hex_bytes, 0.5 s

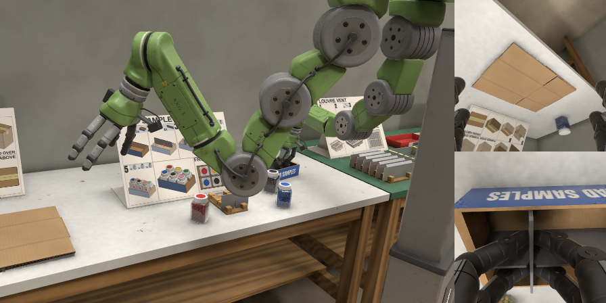R 257 545 1612, -20 96 20, -75 -2 -66, 1, tips 18 -8 147, 18 9 147, -18 10 146, -18 -8 146. L -258 292 858, -46 89 6, -27 -8 -96, 126, tips 18 74 147, 18 -74 147, -18 -74 147, -18 74 147. Base. Camera 594, 2 30 95, 100 -7 0

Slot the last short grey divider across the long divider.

79583764E7EF8057CADE280078E80380085E80480085A80280078F802800800800800800800000800800800800800800800800800800800800800800800
